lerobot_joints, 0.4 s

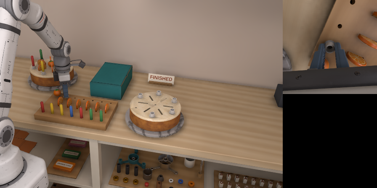R joints -10 27 112 0 41 58, 536 81 45, -1 0 -100, -75 -66 1, 18. Torso joints 472. Base. Camera -398 -674 752, 80 32 -52, 39 -92 4
{"j1.pos": -9.7, "j2.pos": 26.7, "j3.pos": 112.4, "j4.pos": -0.1, "j5.pos": 41.4, "j6.pos": 58.1, "grip.pos": 17, "t1.pos": 472.1, "forward.pos": 0.0, "left.pos": 0.0, "turn_left.pos": 0.0}

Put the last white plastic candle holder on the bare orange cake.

{"j1.pos": -9.6, "j2.pos": 24.6, "j3.pos": 111.4, "j4.pos": -0.1, "j5.pos": 44.4, "j6.pos": 58.0, "grip.pos": 0, "t1.pos": 472.1, "forward.pos": 0.0, "left.pos": 0.0, "turn_left.pos": 0.0}
